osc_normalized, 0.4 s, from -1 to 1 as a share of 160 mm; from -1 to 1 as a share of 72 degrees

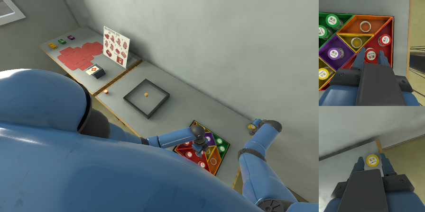R 649 -538 57, 46 -21 -86, -41 -91 0, 50. L 279 -197 87, -20 -46 -87, -91 41 0, 40. Base. Camera 90 27 850, 45 20 -87, 41 -91 0

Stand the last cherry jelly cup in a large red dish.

[0.000, 0.003, -0.078, 0.000, 0.000, 0.000, -0.07, -0.005, 0.007, -0.147, 0.000, 0.000, 0.000, 0.20, 0.000, 0.000, 0.000]
